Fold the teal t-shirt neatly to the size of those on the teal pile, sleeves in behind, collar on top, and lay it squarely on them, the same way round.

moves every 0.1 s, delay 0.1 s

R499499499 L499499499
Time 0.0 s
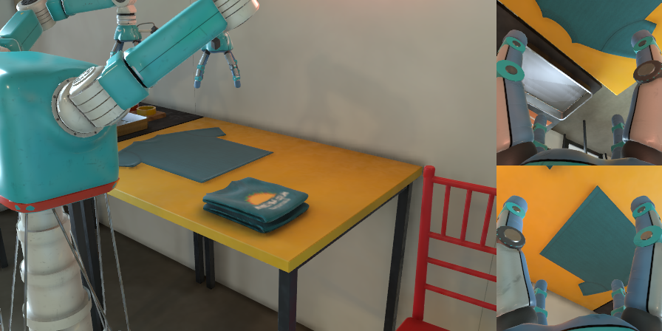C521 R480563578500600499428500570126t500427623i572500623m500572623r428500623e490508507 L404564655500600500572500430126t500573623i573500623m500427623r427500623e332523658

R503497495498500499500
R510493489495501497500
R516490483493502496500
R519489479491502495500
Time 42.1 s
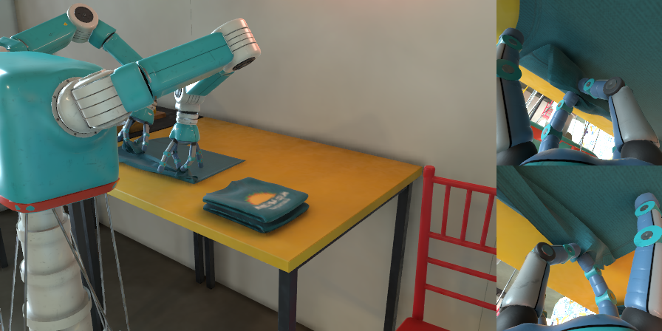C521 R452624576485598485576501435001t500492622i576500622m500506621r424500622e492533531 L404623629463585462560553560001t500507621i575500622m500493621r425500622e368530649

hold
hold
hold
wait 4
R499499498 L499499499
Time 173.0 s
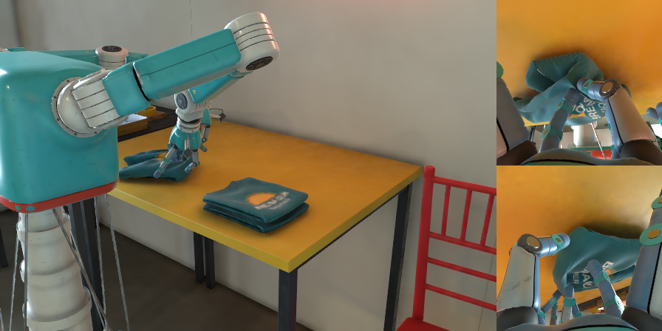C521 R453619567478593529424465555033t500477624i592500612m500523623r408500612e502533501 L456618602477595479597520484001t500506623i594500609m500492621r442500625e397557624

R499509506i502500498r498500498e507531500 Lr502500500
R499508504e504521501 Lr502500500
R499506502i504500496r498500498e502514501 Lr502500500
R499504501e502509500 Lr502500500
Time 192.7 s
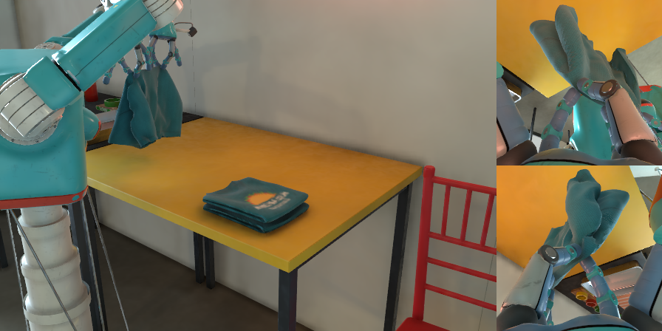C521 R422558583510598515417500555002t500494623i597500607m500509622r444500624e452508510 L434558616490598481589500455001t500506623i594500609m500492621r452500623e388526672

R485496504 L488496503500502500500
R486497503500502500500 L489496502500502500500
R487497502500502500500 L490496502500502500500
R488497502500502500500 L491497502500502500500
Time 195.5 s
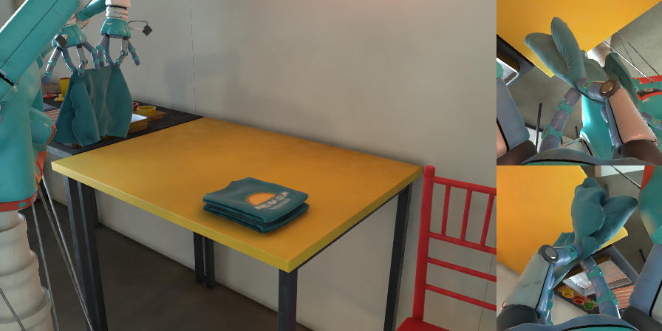C521 R390557577511598514421500561002t500494623i597500607m500509622r444500624e415499505 L404557609489598481586500449001t500507623i594500609m500493621r452500623e359525666

B500500471
B500499462
B500498452
L502499499 B501497442
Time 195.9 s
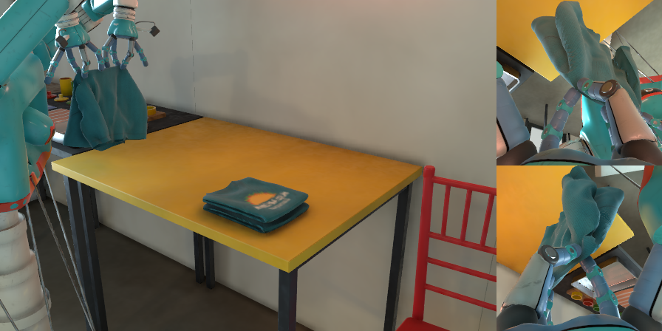C521 R393557573512598513428500569002t500494623i597500607m500509622r444500624e412499498 L411557603487598482580500440001t500507623i594500609m500493621r452500623e372525665

R501499499 B501496434
B500495429
B500492425
B501490422
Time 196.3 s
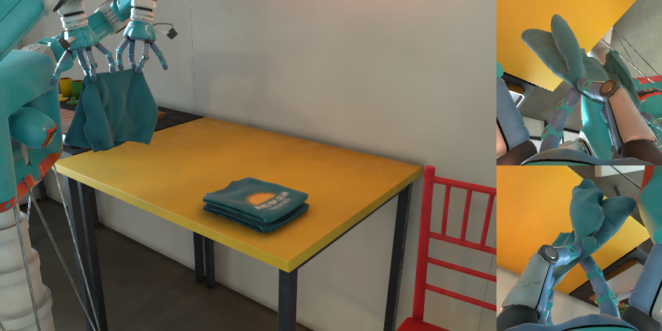C521 R402557563515598510443500582002t500494623i597500607m500509622r444500624e405499486 L425556589484598485566500425001t500507623i594500609m500493621r452500623e400525657

B500488421
B500486422
L499499500 B499483423
B499481430
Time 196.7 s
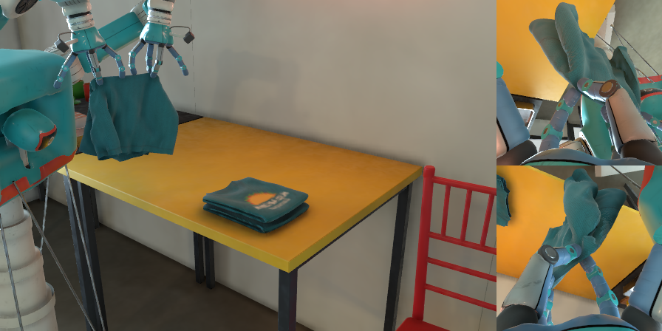C521 R410557550517598507465500594002t500494623i597500607m500509622r444500624e394499475 L438557569480598490546500411001t500507623i594500609m500493621r452500623e431525642

B499479432
R499499500 B499476436
B498474443
B498472454
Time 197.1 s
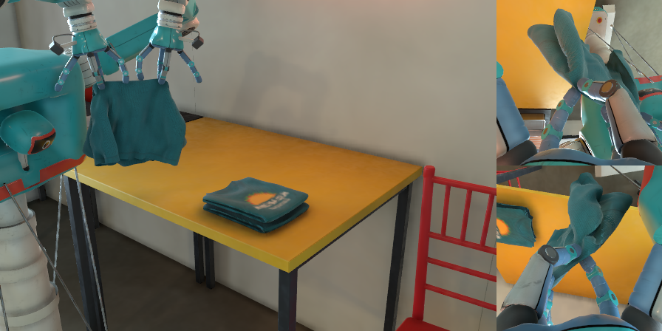C521 R414557537517598503484500599002t500494623i597500607m500509622r444500624e383499467 L446557551479598494528500404001t500507623i594500609m500493621r452500623e453525623

L499498502 B498470460
B497468469
B496467479
R498498502 B496466484
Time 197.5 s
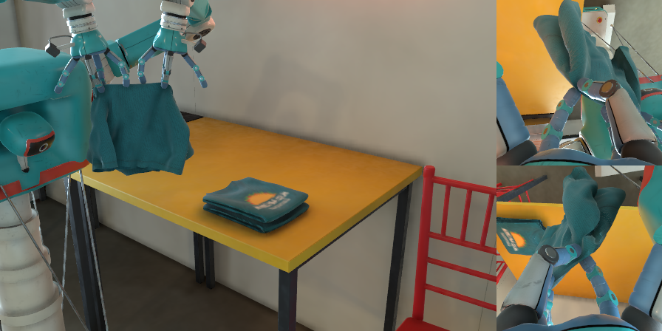C521 R416557531517598502493499600002t500494623i597500607m500509622r444500624e378499464 L449557542478598496519500402001t500507623i594500609m500493621r452500623e462525614

B498465490
L499499500 B506465498
B518464508
B530465517
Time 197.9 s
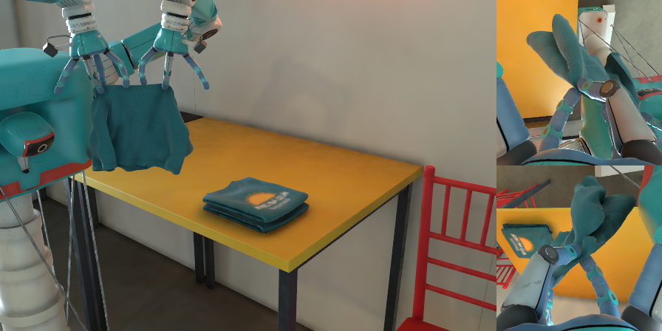C521 R419556525518598500498500600002t500494623i597500607m500509622r444500624e379499460 L453556534479598497513500401001t500507623i594500609m500493621r452500623e471525605

B541466520
B551467521
B556468521
B559469521
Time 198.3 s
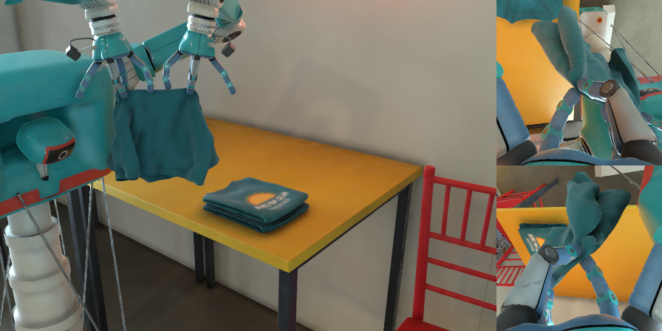C521 R438557512518598501499500600002t500494623i597500607m500509622r444500624e397499447 L472557521478598497513500401001t500507623i594500609m500493621r452500623e489525592

B559470522
L499498501 B556471522
B549472522
B539472523
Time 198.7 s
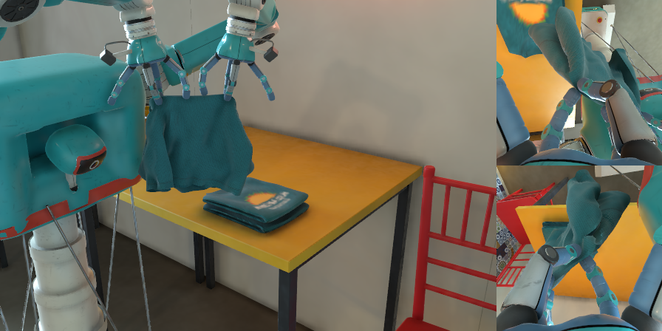C521 R458557497517598501499499600002t500494623i597500607m500509622r444500624e417499433 L492557506478597497513500401001t500507623i594500609m500493621r452500623e509525577

R496498503 B528473523
L498498502 B514473524
B504473527
B501473534
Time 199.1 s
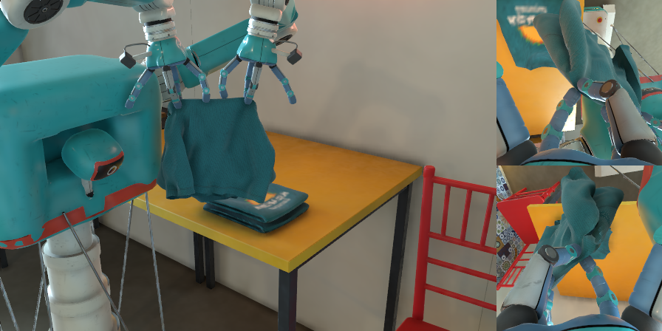C521 R465557495518598501496499600002t500494623i597500607m500509622r444500624e425499429 L498557504478598497516500401001t500507623i594500609m500493621r452500623e513525576

B503475534
B506476547
R502499499500500500500 L502500499 B508476568
B510478584
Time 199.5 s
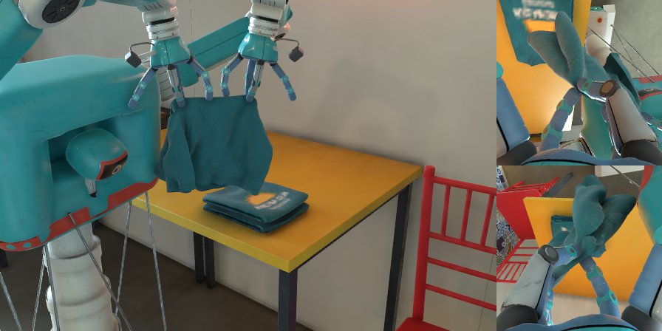C521 R467557498518598503488500599002t500494623i597500607m500509622r444500624e433499429 L500557510479598495523500403001t500507623i594500609m500493621r452500623e509525582

L498498503 B511481591
B512483598
B514486603
R500499501 B514488604
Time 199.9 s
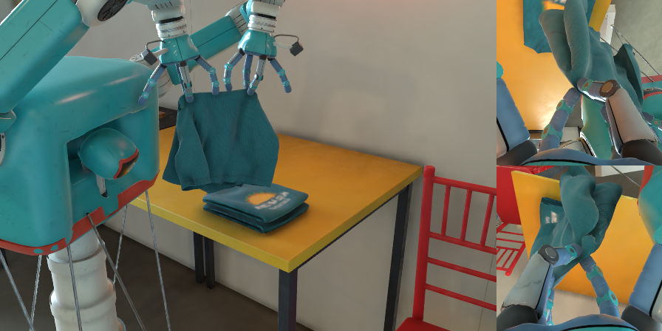C521 R469557506517598505471500596002t500494623i597500607m500509622r444500624e446498432 L499557524480598491540500408001t500507623i594500609m500493621r452500623e499525595

R500499501 L500499501 B514491600
B513494592
B511497581
B510499566
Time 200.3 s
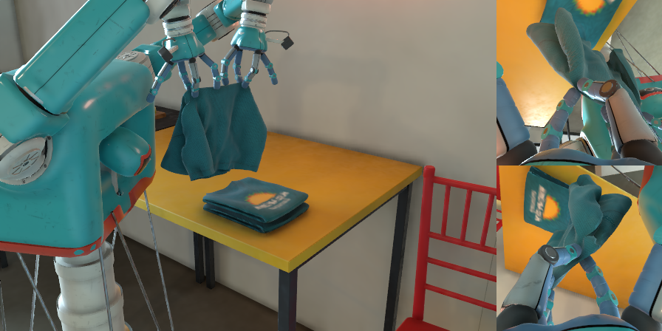C521 R470557519515598509447500585002t500494623i597500607m500509622r444500624e468499442 L494557544483598486562500422001t500507623i594500609m500493621r452500623e472525614

L500499499 B508502549
B506503534
R500499499 B503504517
hold
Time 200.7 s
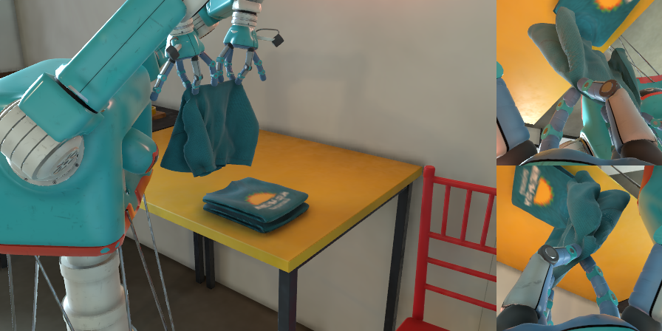C521 R469557524514598511439500579002t500494623i597500607m500509622r444500624e475499447 L491557551484598485570500428001t500507623i594500609m500493621r452500623e462525618

L498498499
L499498499
hold
hold
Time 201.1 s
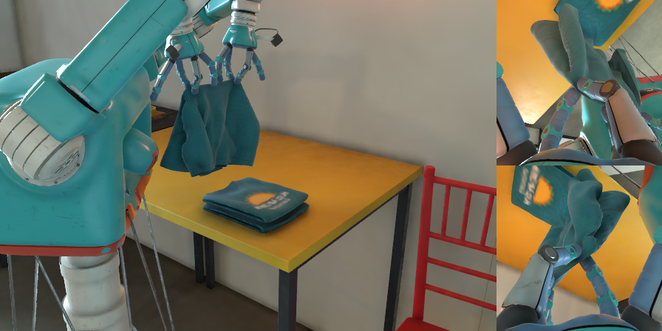C521 R469557524514598511439500579002t500494623i597500607m500509622r444500624e475499447 L491557551484598485570500428001t500507623i594500609m500493621r452500623e462525618

hold
B500500500
hold
hold
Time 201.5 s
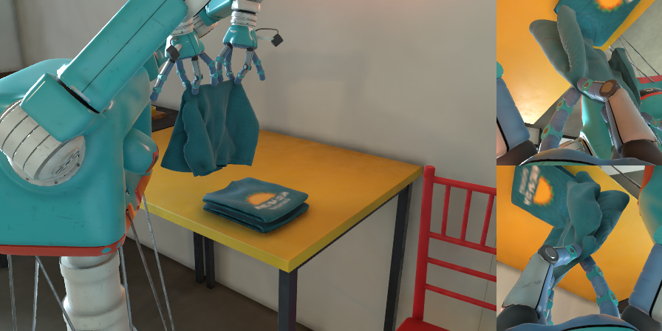C521 R469557524514598511439500579002t500494623i597500607m500509622r444500624e476499447 L491557551484598485570500428001t500507623i594500609m500493621r452500623e463525618

hold
hold
hold
hold
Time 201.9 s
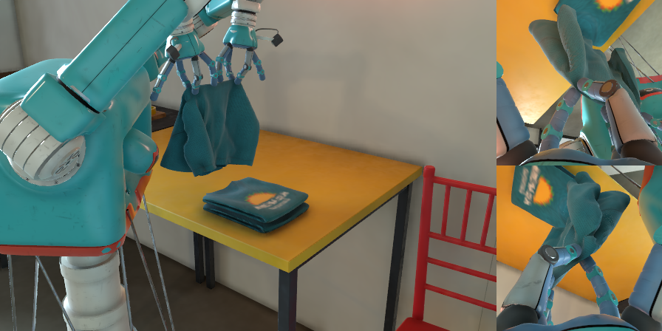C521 R469557524514598511439500579002t500494623i597500607m500509622r444500624e476499447 L491557551484598485570500428001t500507623i594500609m500493621r452500623e462525618

hold
hold
hold
hold
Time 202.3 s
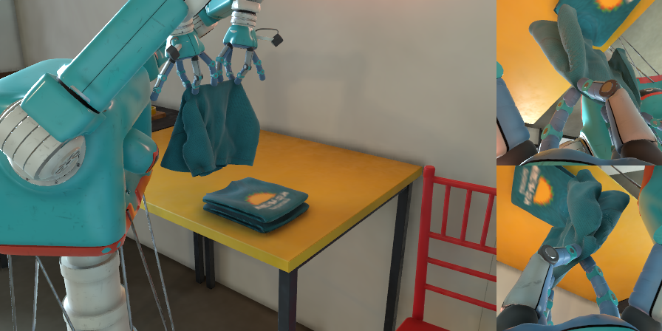C521 R469557524514598511439500579002t500494623i597500607m500509622r444500624e476499447 L491557551484598485570500428001t500507623i594500609m500493621r452500623e462525618

hold
hold
hold
hold
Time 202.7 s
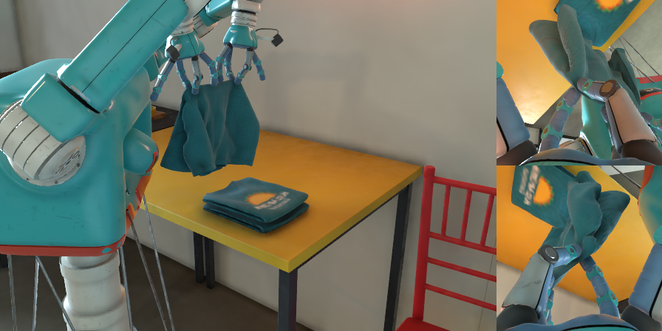C521 R469557524514598511439500579002t500494623i597500607m500509622r444500624e476499447 L491557551484598485570500428001t500507623i594500609m500493621r452500623e462525618

hold
hold
hold
hold
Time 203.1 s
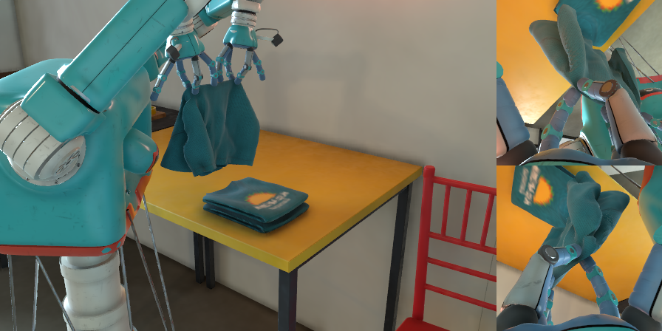C521 R469557524514598511439500579002t500494623i597500607m500509622r444500624e476499447 L491557551484598485570500428001t500507623i594500609m500493621r452500623e462525618

Re495495499
R499499500e485486498
Re478480498
Re475480499
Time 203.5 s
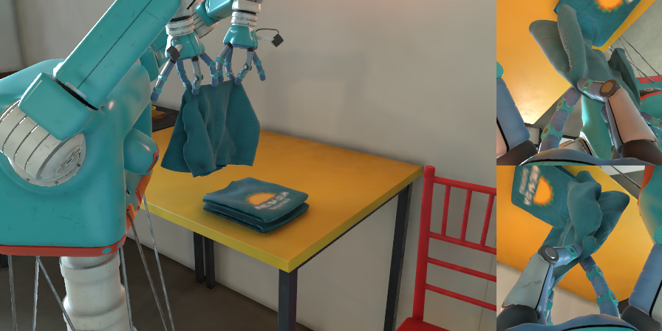C521 R469557524514598511439500579002t500494623i597500607m500509622r444500624e470494447 L491557551484598485570500428001t500507623i594500609m500493621r452500623e462525618

Re474481500
R498500501e477486502 L499500501
R496503504e486494505 L496503504
R494505506 L494505507
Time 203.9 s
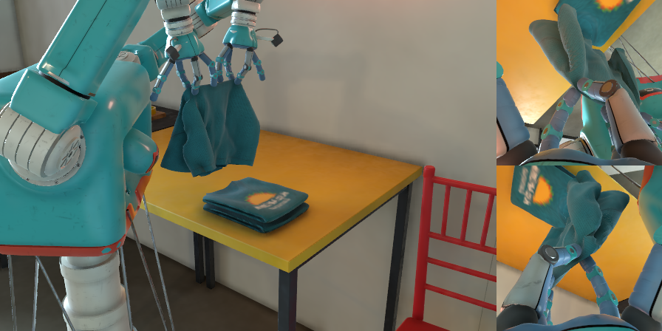C521 R469557525514598511439500579002t500494623i597500607m500509622r444500624e461488448 L491557552484598485570500428001t500507623i594500609m500493621r452500623e462526619

R494506508 L494505509
R494506508 L494505508
R494505508 L494506508
R494505508 L494506508500499500500
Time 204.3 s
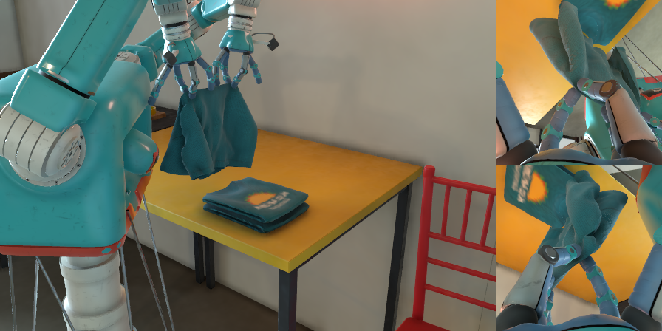C521 R467560528514598511439500579002t500494623i597500607m500509622r444500624e460489452 L488560555484598485570500428001t500507623i594500609m500493621r452500623e458527622

R494506508500499500500 L494505508
R494506507 L494505508
R494505507 L494506508
R495506506 L495506507
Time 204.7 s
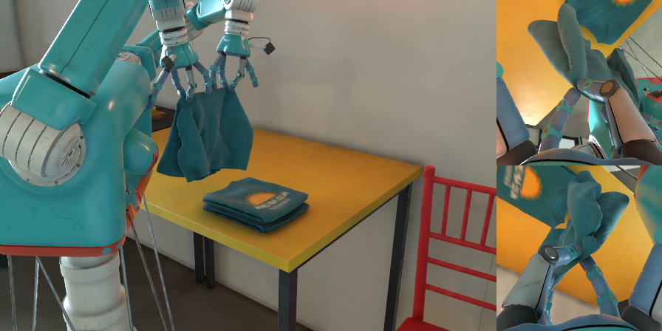C521 R465563532514598511438500579002t500494623i597500607m500509622r444500624e459491456 L486563559484598484571500429001t500507623i594500609m500493621r452500623e453528625

R498508503 L498507503
R501508499 L501508500501500500500
R502509498501500501500 L502509498
R502509498 L501509498501500501500
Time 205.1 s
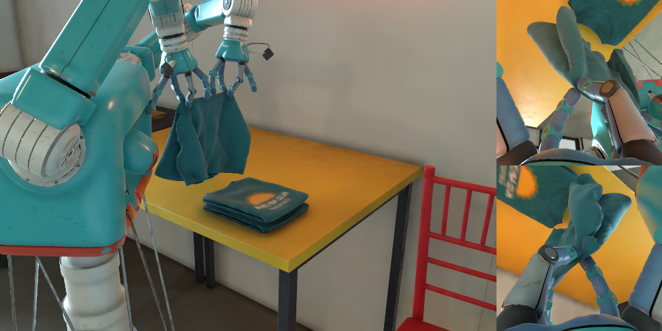C521 R464567532514598511438500579002t500494623i597500607m500509622r444500624e459492457 L486567560484598485570501429001t500507623i594500609m500493621r452500623e453529625

R501509498501500501500 L501509499
R501509498 L501509499501500501500
R501509498501500501500 L501509498
R503508497 L503508497
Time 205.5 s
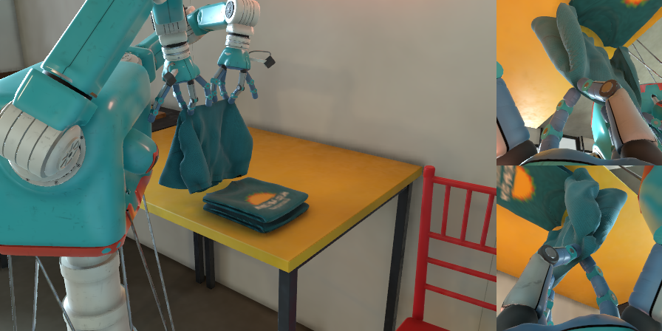C521 R465572532513598513438498579002t500494623i597500607m500509622r444500624e462493457 L487572559483598486570503429001t500507623i594500609m500493621r452500623e455531625

R506505495502500501500 L507505495501500501500
R509503493502500501500 L510503493502500502500
R511502491502500502500 L511502491
R511502491 L511502491502501501500
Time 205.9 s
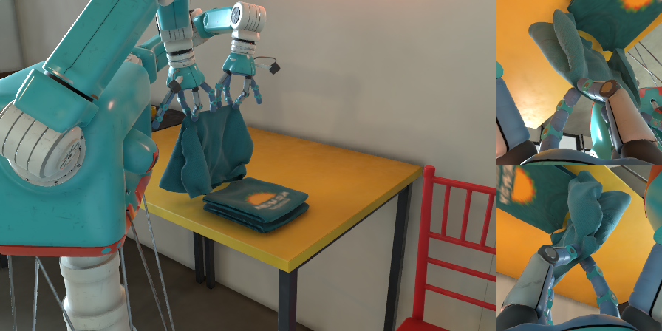C521 R469574529511598515438494579002t500494623i597500607m500509622r444500624e465493454 L490574556481597488570505429001t500507623i594500609m500493621r452500623e461532622

R510502492502499501500 L510502492502500501500
R510501492502499501500 L510502492502500502500
R510502491502500502500 L510502492
R511502492502500502500 L511502492502500502500
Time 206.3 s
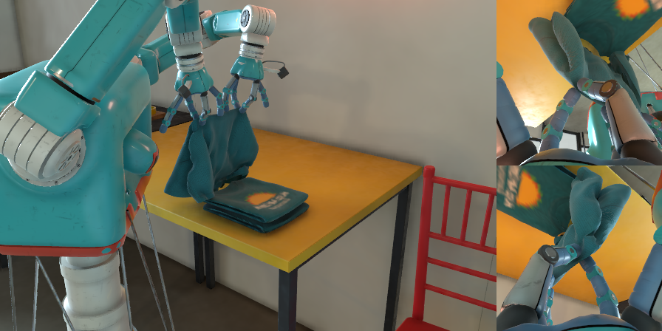C521 R473575525509598518438491578002t500494623i597500607m500509622r444500624e469494449 L495575552478597491570509429001t500507623i594500609m500493621r452500623e467533618

R510502492 L511502492
R510503492502500501500e505499491 L511503492501501501500
R510504492502500502500e506500491 L510505492502501502500
R511506491502500502500 L510506492502500502500
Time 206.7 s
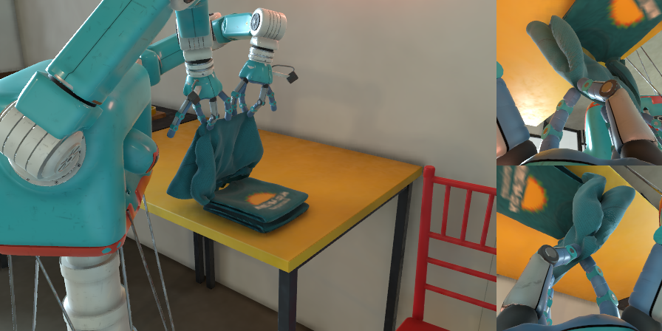C521 R478577522506598521438487578002t500494623i597500607m500509622r444500624e472494445 L500577549476597494569513428001t500507623i594500609m500493621r452500623e474534613

R511507491502500502500 L511507491502500502500
R511507492502499501500 L511507492
R510506492502499501500 L510507492502500501500
R510506492502500502500 L510506492502500502500
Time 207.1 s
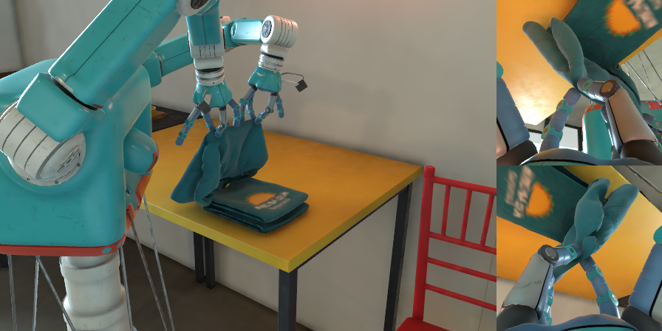C521 R483581518504597524438483577002t500494623i597500607m500509622r444500624e477496440 L504581545473596496568516429001t500507623i594500609m500493621r452500623e479536608

R511506491502500502500 L510506491502501502500e512501487
R510507492502500501500 L510507492502501502500
R508508493502500501500 L509507493
R508508494502500501500 L508508494501500501500
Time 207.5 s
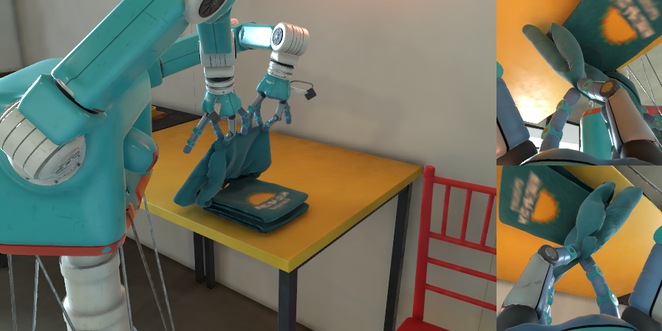C521 R487585515502596527438480576002t500494623i597500607m500509622r444500624e481499436 L509584542470596499567520429001t500507623i594500609m500493621r452500623e484537602

R508507493502500502500 L508508494502500501500
R508507493 L508508494502500502500
R508508494502500501500 L507507494502500502500
R507508494502499501500 L507508494
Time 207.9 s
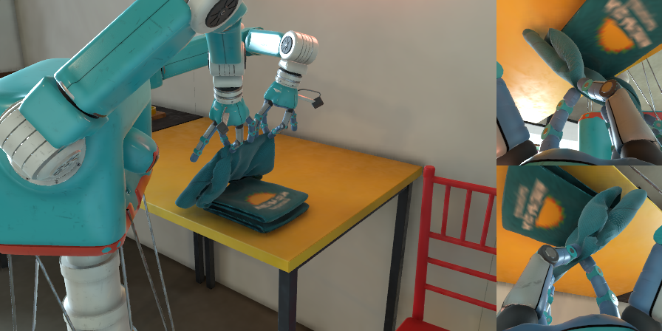C521 R491588512500595530439476575002t500494623i597500607m500509622r444500624e484502432 L512588539468595502567524429001t500507623i594500609m500493621r452500623e488540598

R507507494502499501500 L507508494501500501500
R506506495501500501500 L506506494501500501500
R503503497 L503502497
hold
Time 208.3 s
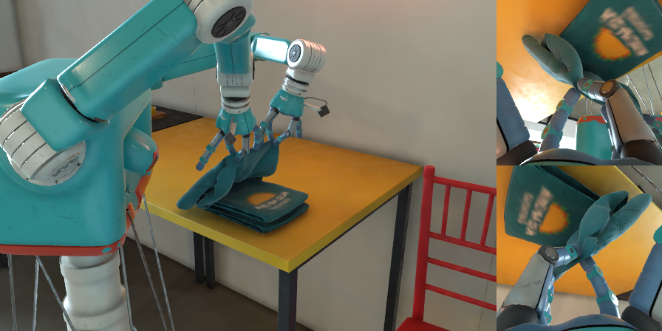C521 R493592510498595532439474575002t500494623i597500607m500509622r444500624e486505430 L515591537466594503566526430001t500507623i594500609m500493621r452500623e490541594

L499498500500500500500
hold
L499499500
R499498500 L499498500
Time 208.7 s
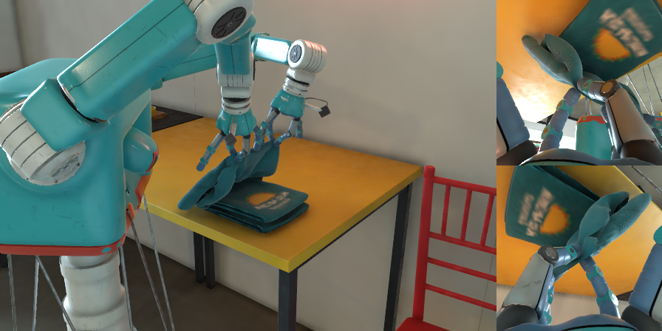C521 R493592510498595531439474575002t500494623i597500607m500509622r444500624e486504430 L515591537466594503566526430001t500507623i594500609m500493621r452500623e490541594

R498492500499500499500 L499493501499500499500
R498485501498500498500 L498485501498500498500
R498481501497500498500 L497481501498500497500
R497481501497500498500 L497481501498500497500
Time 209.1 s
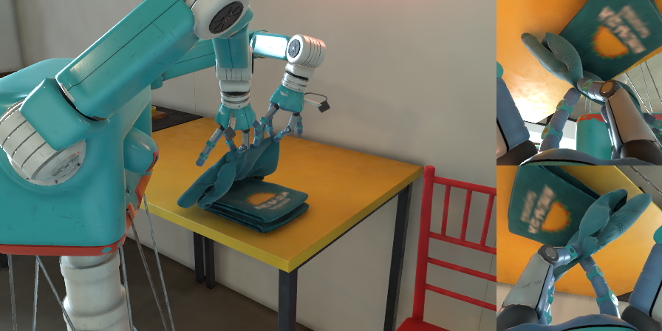C521 R493587510500596529438477575002t500494623i597500607m500509622r444500624e484502430 L514587537469595501567523429001t500507623i594500609m500493621r452500623e489539595

R497482501497501497500 L498482501497500497500
R498482501497501497500 L498481501497499497500
R497482501497500497500 L497481501497499497500
R497481500497500498500 L498482501497500497500
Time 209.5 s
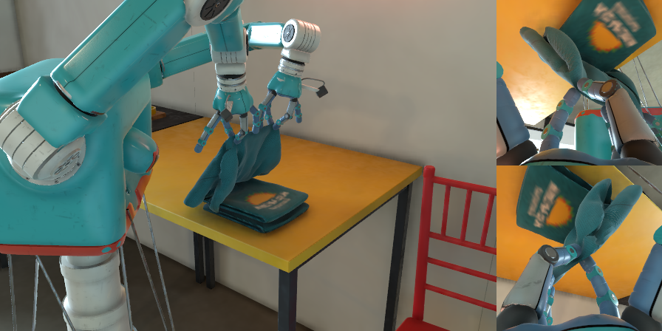C521 R493580510504597524438483577002t500494623i597500607m500509622r444500624e480498432 L514580538473596497568517429001t500507623i594500609m500493621r452500623e486536598

R500482499497500498500 L501482499498500497500
R504483497498500498500 L503483497498500498500
R505484495498500498500 L505483495498500498500
R505483495498501498500 L506483495498500498500
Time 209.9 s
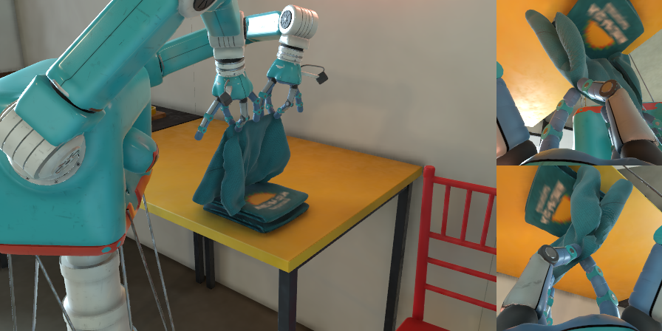C521 R494573509506598521438487577002t500494623i597500607m500509622r444500624e478495431 L516573536476597493569512428001t500507623i594500609m500493621r452500623e486533598

R505483496498501498500 L506483495498499498500
R505483495498500498500 L505483496
R506484495498500498500 L505484496499500498500
R506484495498500498500 L506484495498500498500
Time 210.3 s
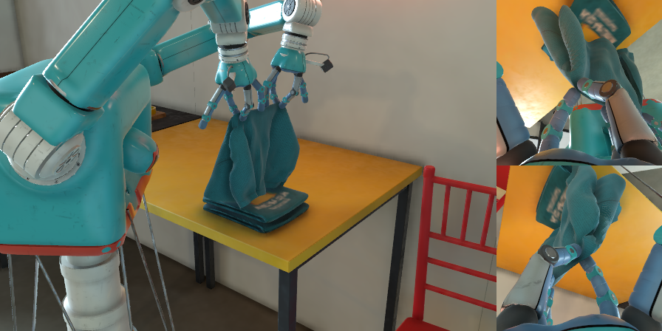C521 R496567507509598518438491578002t500494623i597500607m500509622r444500624e477494430 L518567535478597491570509429001t500507623i594500609m500493621r452500623e486531596

R505484495498500498500 L506484495498500498500
R505483495498500498500 L505484495498500498500
R507488494498502499500 L508488492498501498500
R509494492498504499500 L512494489498503498500
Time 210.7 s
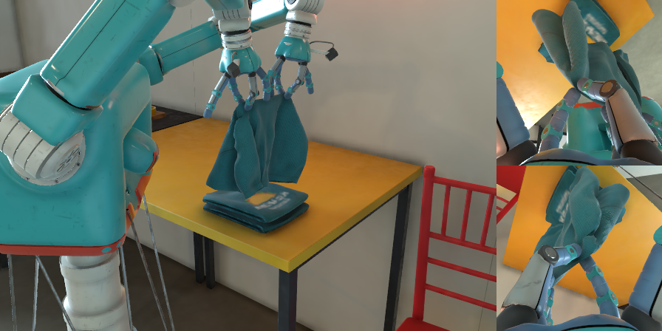C521 R500560504511598515439495579002t500494623i597500607m500509622r444500624e475492428 L521560531481597488569504428001t500507623i594500609m500493621r452500623e487528592

R511498490499505499500 L515498487498504498500
R511498490499505499500 L515498487498505498500
R510498491499505499500 L514498487498505498500
R510498491498505499500 L514498487498504497500
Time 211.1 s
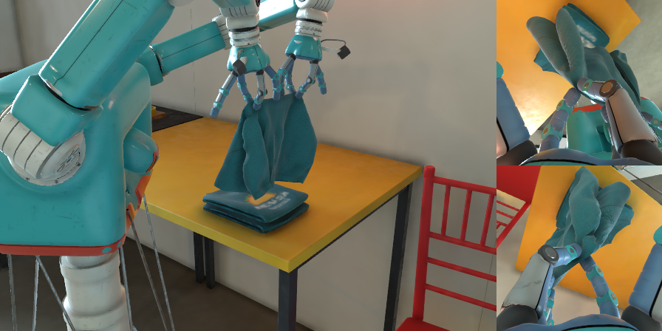C521 R504560500514598512445497583002t500494623i597500607m500509622r444500624e475492426 L528560526482597486564501423001t500507623i594500609m500493621r452500623e491529585

R510498491498505499500 L514498486498504497500
R510498491499505499500 L514497486498505498500
R510498490499505499500 L515497487498505498500
R510498490499506499500 L515498486497504498500
